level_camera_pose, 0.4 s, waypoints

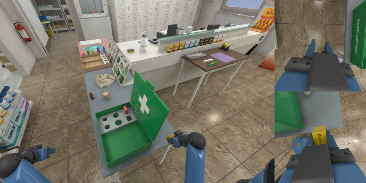R 223 696 307, -19 88 43, 91 -1 42, 41. L -486 654 218, -12 87 48, 97 0 25, 34. Base. Camera 1626, 0 68 73, 100 0 0
R556674327481588543591499542041 L378663305488587548597500525034 B500500500

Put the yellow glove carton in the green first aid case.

R523668314481589542591500542029
